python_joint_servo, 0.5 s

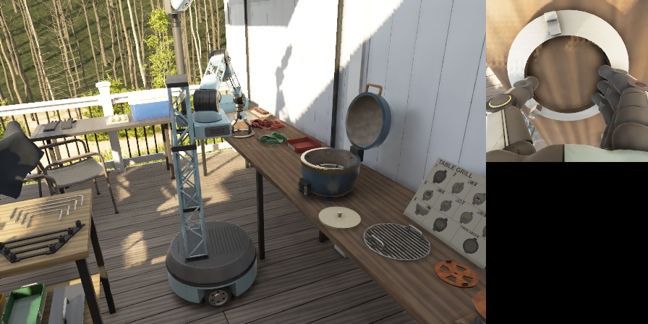R joints -72 63 -10 80 14 37 64, 379 706 23, 1 0 -100, 99 -14 1, 115, tips 0 -67 176, 30 66 179, 0 71 178, -30 65 179. Torso joints 614. Base. Camera -114 -1984 894, 17 91 -38, 98 -20 -5
arm.servo_j([-1.258, 1.105, -0.173, 1.403, 0.246, 0.654, 1.125])
arm.gripper.move(0.115)
arm.move_thumb(0.000, -0.067, 0.176)
arm.move_index(0.030, 0.066, 0.179)
arm.move_middle(0.000, 0.071, 0.178)
arm.move_ring(-0.030, 0.065, 0.179)
torso.move(0.614)
base.move(0.000, 0.000, 0.000)

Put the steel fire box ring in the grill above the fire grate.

arm.servo_j([-1.260, 1.093, -0.175, 1.413, 0.244, 0.655, 1.126])
arm.gripper.move(0.144)
arm.move_thumb(0.000, -0.097, 0.167)
arm.move_index(0.030, 0.094, 0.172)
arm.move_middle(0.000, 0.070, 0.178)
arm.move_ring(-0.030, 0.098, 0.170)
